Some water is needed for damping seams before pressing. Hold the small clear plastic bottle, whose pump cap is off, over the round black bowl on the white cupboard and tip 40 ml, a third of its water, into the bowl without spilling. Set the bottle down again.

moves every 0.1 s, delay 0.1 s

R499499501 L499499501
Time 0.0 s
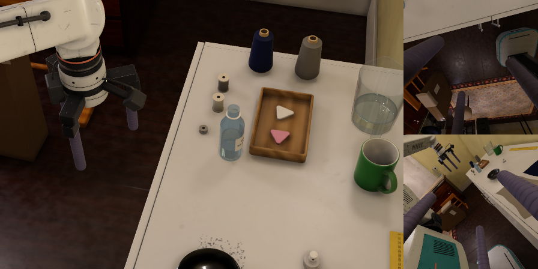C549 R420675264542519589591487460116e323695147 L459691416500600500479500402116e383617355

L503505504501501498500e507502497
L509513509502502496500e514505492
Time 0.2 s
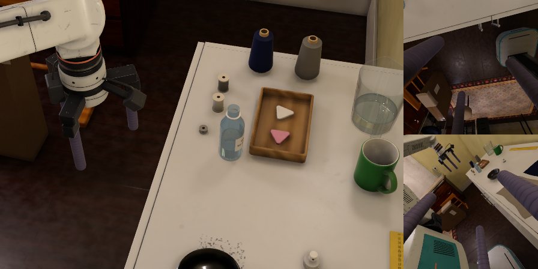C549 R420675264542519589591487460116e323695147 L460692417501600501479501402116e383617355

L517523514504504494500e524510486
L524531519506505492500e527512488
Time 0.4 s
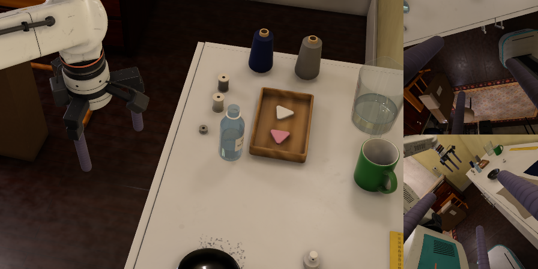C549 R420675264542519589591487460116e323695147 L464697419505600503476505403116e388619352

L528536522507506490500e523511498
L528537524507506489500e519509507
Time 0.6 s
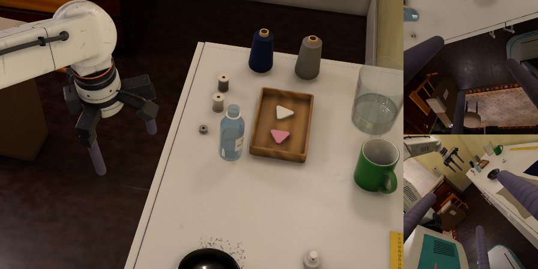C549 R421675263542519589591487460116e323695147 L470705424512599508472511405116e393622352

L528537524508506488500
R498499501 L529537524509505488500
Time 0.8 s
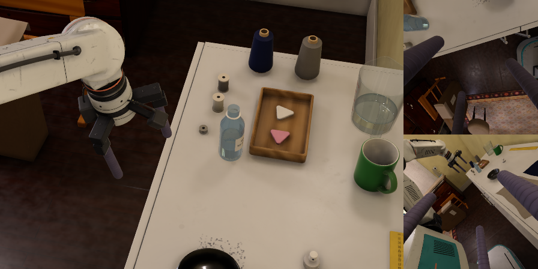C549 R420675264542519589591487460116e323695147 L476713429520597513469519407116e397623354

L527534523510503487500
L524528521511502487500
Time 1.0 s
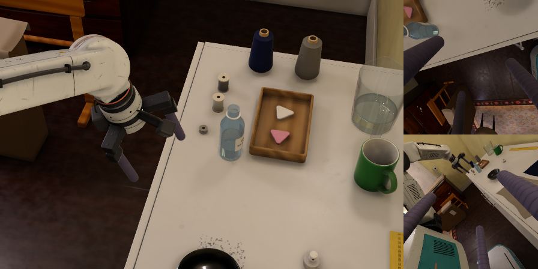C549 R420675264542519589591487460116e323695147 L482721435529594519469528409116e400625357

L522523518511501487500
L520521517511500487500
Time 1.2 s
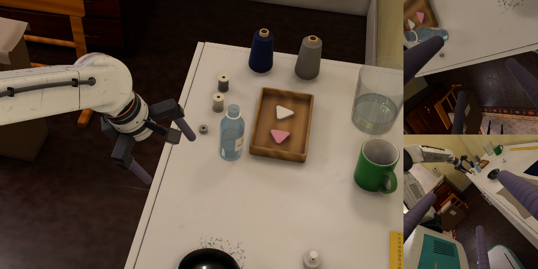C549 R420675264542519589591487460116e323695147 L487726439537589526471538412116e402626359

L518519516512499486500
L516516516512498486500
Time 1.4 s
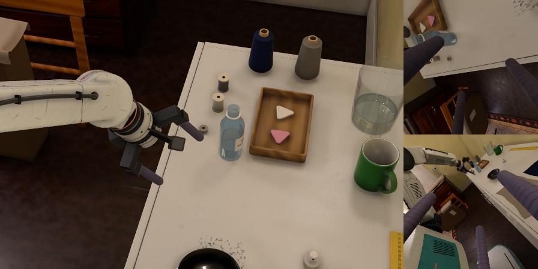C549 R420675264542519589591487460116e323695147 L492731443545583534475548416116e403627363

L514513515511498487500
L513511513511498488500
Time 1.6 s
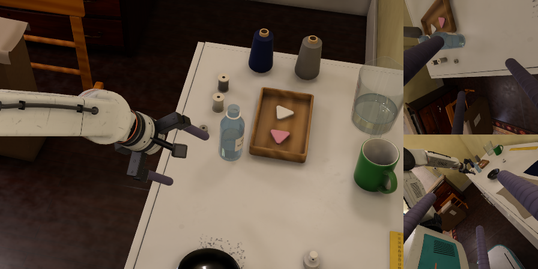C549 R420675264542519589591487460116e323695147 L495734446552575541481557420116e402627368

L512510512511497488500
L512509512512496487500e505510529
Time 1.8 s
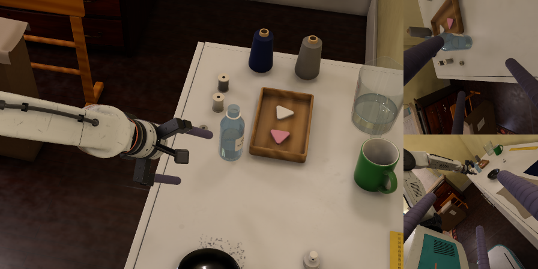C549 R420675264542519589591487460116e323695147 L497736448555569546486563423116e402628372

L512509513512496486500e515515519
L513509512512497485500e523520511
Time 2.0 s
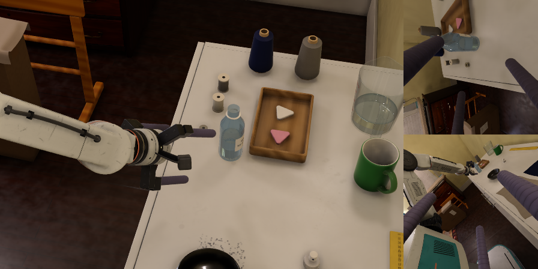C549 R420675264542519589591487460116e323695147 L500739452561556556497572431116e404631380

L513509512512497485500
L512509511512497486500
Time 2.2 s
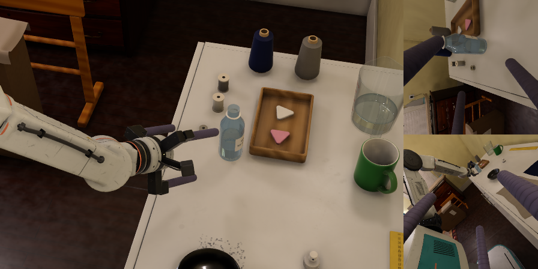C549 R420675264542519589591487460116e323695147 L503741455565544562506578438116e410636382

L511508512512497487500
L509507510510498488500
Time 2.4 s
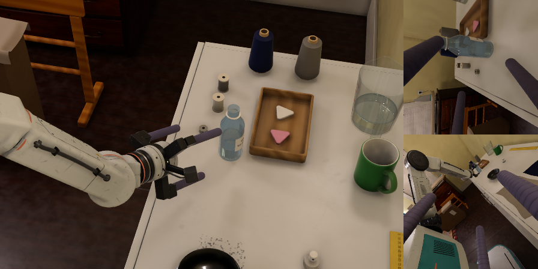C549 R420675264542519589591487460116e323695147 L506743458567532567515582445116e416642382

L506505507508498491500
L503502504505499494500
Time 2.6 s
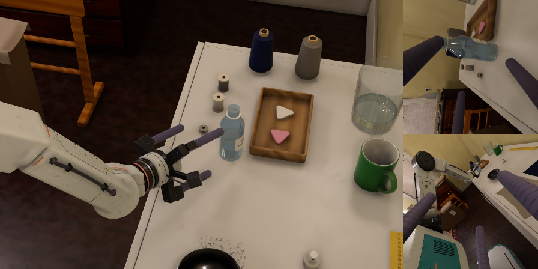C549 R420675264542519589591487460116e323695147 L507745459568524570522584451116e421647381

hold
hold
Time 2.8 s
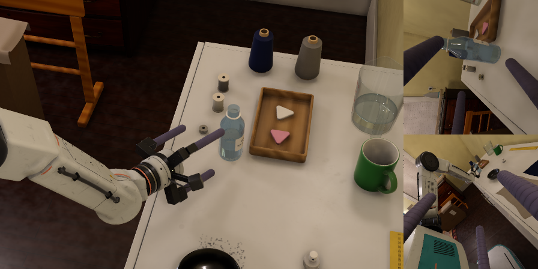C549 R420675264542519589591487460116e323695147 L508745460568521570523585452116e423649381

hold
L499499500
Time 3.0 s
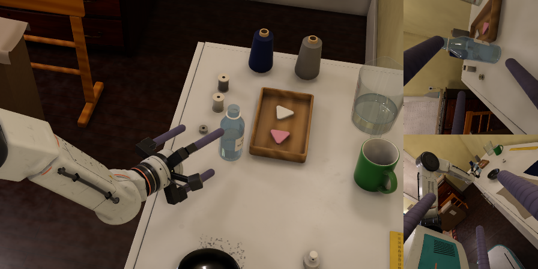C549 R420675264542519589591487460116e323695147 L508745460568521570523585452116e423649381

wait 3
L498498500
hold
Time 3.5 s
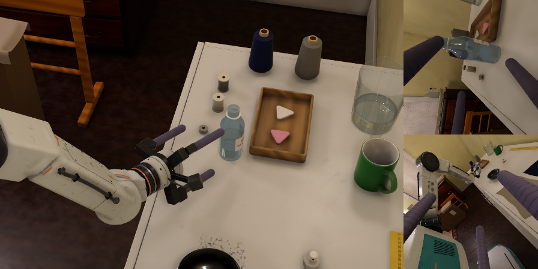C549 R420675264542519589591487460116e323695147 L507745460568521570523585452116e423649381

hold
hold
L505502507500500500496
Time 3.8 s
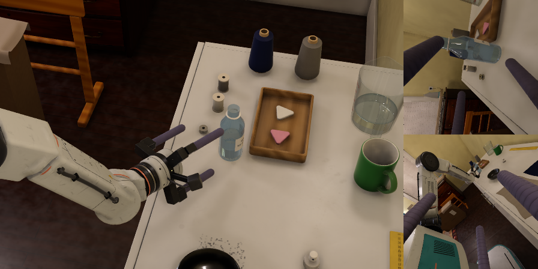C549 R420675264542519589591487460116e323695147 L507745460568521570523585452116e423649381

L510506514500500500489
L515510519e508517515
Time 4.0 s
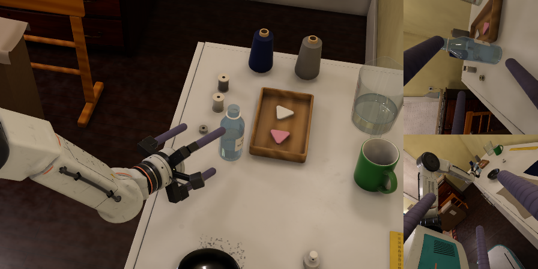C549 R420675264542519589591487460116e323695147 L510746463568521570523585452106e424651383

L517511522500500500493e508520517
L517509522e508520515
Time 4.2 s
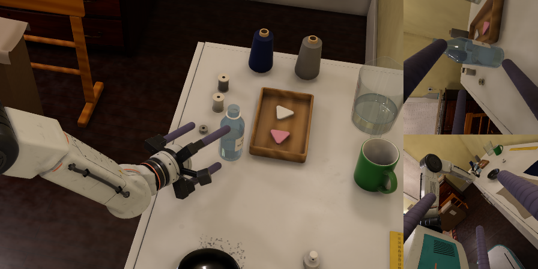C549 R420675264542519589591487460116e323695147 L514749468568521570523585452099e426656387

L517507520500500500494e507520513
L516505517
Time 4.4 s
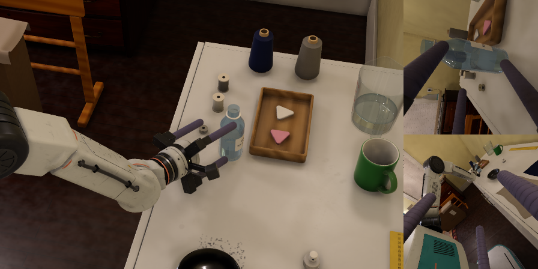C549 R420675264542519589591487460116e323695147 L518751472568521571524585452093e427660390

L514504514500500500491
L512504510
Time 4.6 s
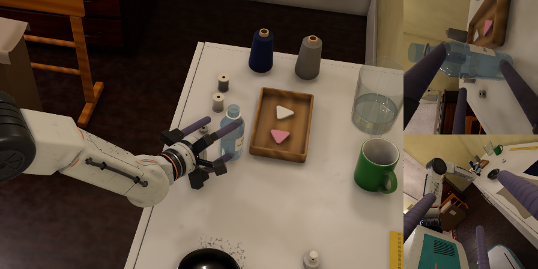C549 R420675264542519589591487460116e323695147 L521752476568521571523585453084e428663392

L508505507
L504502503
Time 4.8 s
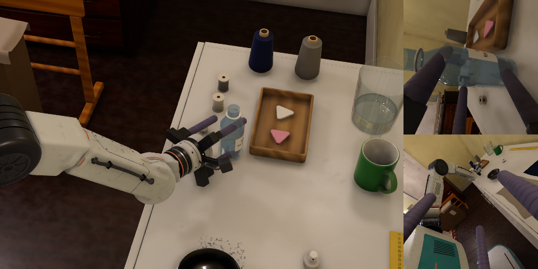C549 R420675264542519589591487460116e323695147 L523753478568521571524585453084e429666393

hold
hold
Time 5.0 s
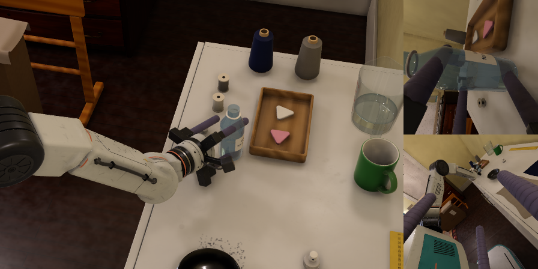C549 R420675264542519589591487460116e323695147 L524754478568521571523585452084e429666393

L499498500500500500486
hold
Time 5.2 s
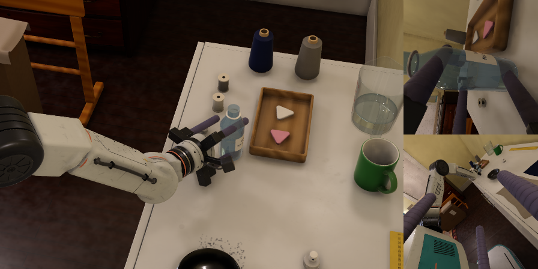C549 R420675264542519589591487460116e323695147 L524754478568521571523585452084e429666393

hold
hold
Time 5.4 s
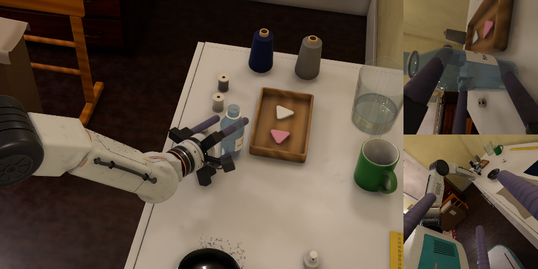C549 R420675264542519589591487460116e323695147 L524754478568521571523585452077e429666393

hold
hold
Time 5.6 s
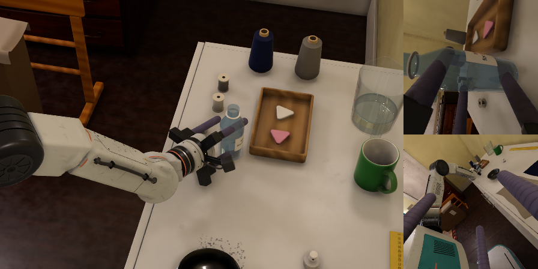C549 R420675264542519589591487460116e323695147 L524754478568521571523585452076e429666393

L499499500500500500492
hold
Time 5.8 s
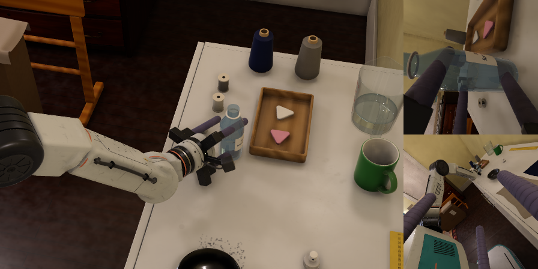C549 R420675264542519589591487460116e323695147 L524754478568521571523585452076e429666393

hold
L499487499502502501500
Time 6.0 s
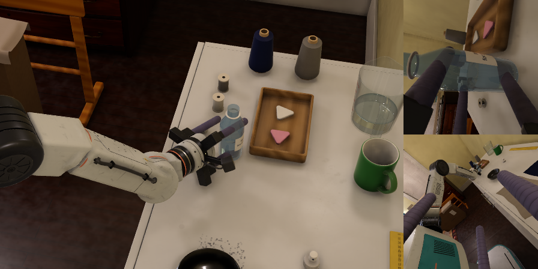C549 R420675264542519589591487460116e323695147 L524754478568521571523585452076e429666393

L499476498505503502500
L497474491508505505500
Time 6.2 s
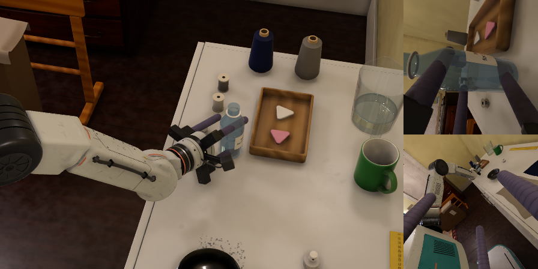C549 R421675264542519589591487460116e323695147 L524749478569520570521587455076e428663392

L494480482512507507500
L492487477514508508500e503490477
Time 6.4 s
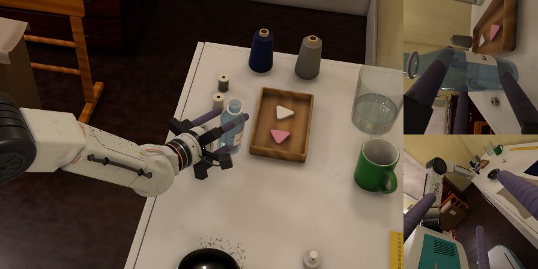C549 R420675264542519589591487460116e323695147 L523745474572518567513591461076e428660387

L492492475514508508500e505494476
L492495474514508508500e506497473
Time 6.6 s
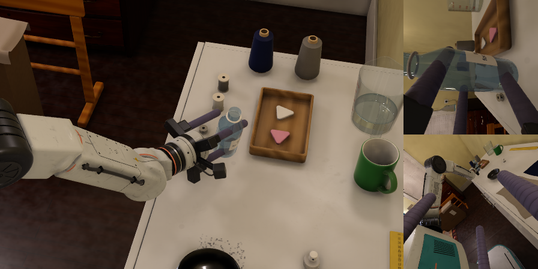C549 R420675264542519589591487460116e323695147 L522743468575516565504596471076e429658382

L492497473514508508500e507500471
L492498473514508508500e507501471
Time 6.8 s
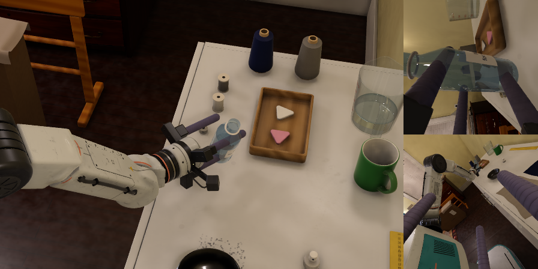C549 R420675264542519589591487460116e323695147 L520743462577515561496598481076e430657376

L492499473514508508500e507502471
L491499473514508508500e506503471
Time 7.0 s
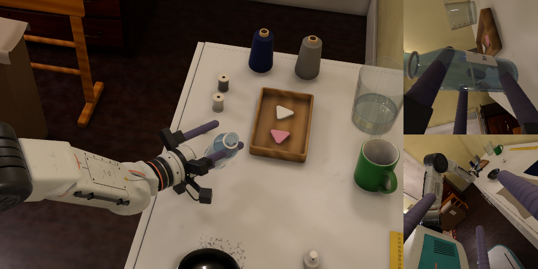C549 R420675264542519589591487460116e323695147 L519743456580514558489599492076e432657370

L491499473514508508500
L491500473514508508500
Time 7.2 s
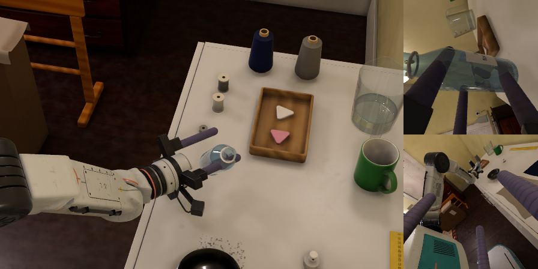C549 R420675264542519589591487460116e323695147 L517743450583513554482598503076e433658363

L491501473514508508500
L491501473514508509500
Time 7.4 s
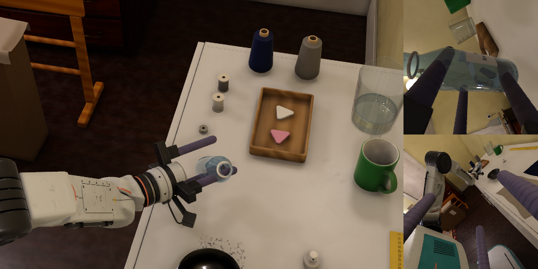C549 R420675264542519589591487460116e323695147 L515744444585513551476596515076e434659356

L491500473514508509500
L492500472514509508500e500506472
